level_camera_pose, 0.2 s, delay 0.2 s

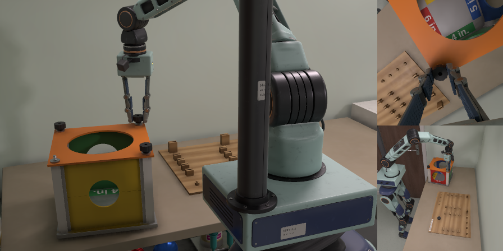R -159 454 1390, -1 100 1, -100 -1 6, 30. Base. Camera 696, -1 33 94, 100 2 0
R460614597499600501400499506030 B500500500

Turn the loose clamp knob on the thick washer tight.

R460614597498600502447497585001
